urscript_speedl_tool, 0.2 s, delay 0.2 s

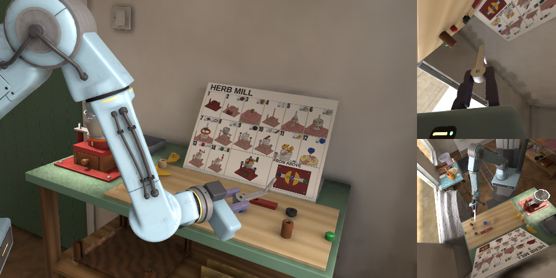R 79 316 633, 76 6 64, -55 -47 70, 23. Base. Camera 429, 2 30 95, 100 -7 0

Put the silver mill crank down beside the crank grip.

speedl(in_tool([0.124, -0.030, 0.028, -0.15, -0.08, -0.79]), a=5)
rq_move(255)
set_base([0.000, 0.000, 0.00])
